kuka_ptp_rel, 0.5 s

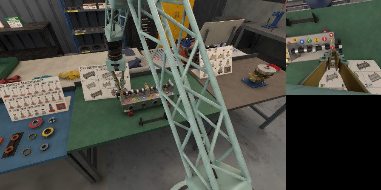R joints -11 41 98 0 41 25, 818 148 1012, 0 0 -100, 26 97 0, 12. Torso joints 186. Base. Head -16 43. Camera 60 187 1621, 70 -20 -68, -28 -96 0

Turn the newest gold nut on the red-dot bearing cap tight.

PTP_REL {A1 0.04, A2 -0.02, A3 0.07, A4 0.14, A5 -0.11, A6 43.53}
GRIP(0.0)
